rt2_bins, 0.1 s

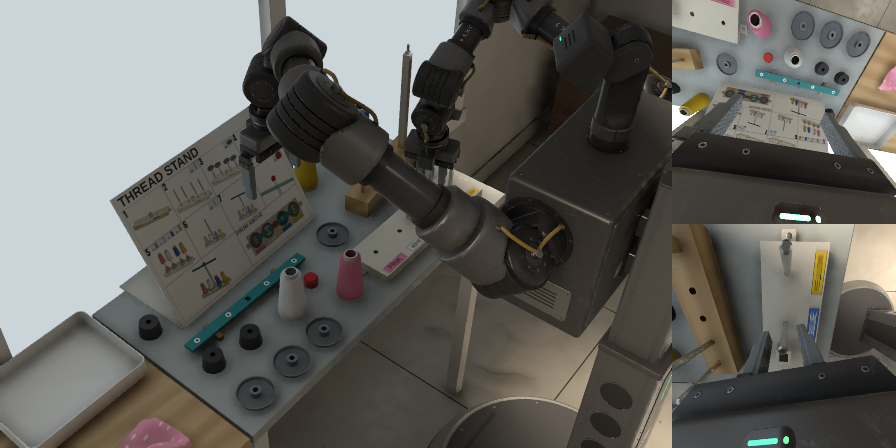R 451 -130 101, 4 -17 -98, -97 -25 0, 36. L 545 274 320, 0 0 -100, 0 100 0, 110. Camera -302 1138 1309, 46 -57 -68, -78 -63 0

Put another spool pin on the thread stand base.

0 128 128 135 128 128 128 172 128 128 128 128 128 128 0
